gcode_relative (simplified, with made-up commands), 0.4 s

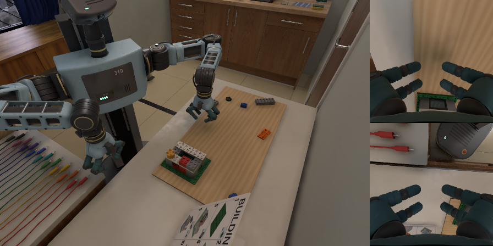R 385 -133 876, 0 0 -100, -50 86 0, 32, tips 19 -24 109, 19 24 109, -19 24 109, -19 -24 109. L 339 298 821, 1 -1 -100, 85 52 0, 32, tips 19 24 109, 19 -24 109, -19 -24 109, -19 24 109. Base. Camera 870 -124 1451, -61 38 -69, 54 84 -2

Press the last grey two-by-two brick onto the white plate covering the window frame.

T1 G91 G1 X0.0 Y0.0 Z0.0 A0.0 B0.0 C0.0 S32.4
T2 G91 G1 X-44.3 Y83.2 Z-10.3 A0.0 B0.4 C36.6 S32.3
